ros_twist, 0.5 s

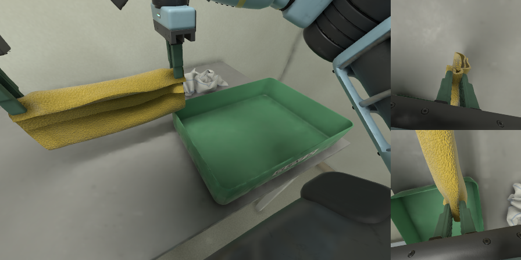R 556 -143 229, 0 1 -100, 100 1 0, 14. L 552 156 229, 0 0 -100, 100 1 0, 14. Base. Head -26 46. Camera 226 -35 381, 63 -30 -72, -43 -90 0

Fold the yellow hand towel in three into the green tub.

right_twist: {linear: {x: 0.000, y: 0.000, z: 0.000}, angular: {x: 0.00, y: 0.00, z: 0.00}}
right_gripper: {position: 0.007}
left_twist: {linear: {x: 0.000, y: 0.001, z: 0.001}, angular: {x: 0.00, y: 0.00, z: 0.00}}
left_gripper: {position: 0.007}
cmd_vel: {linear: {x: 0.000, y: -0.158}, angular: {z: 0.002}}
head: {pan: 0.00, tilt: 0.00}
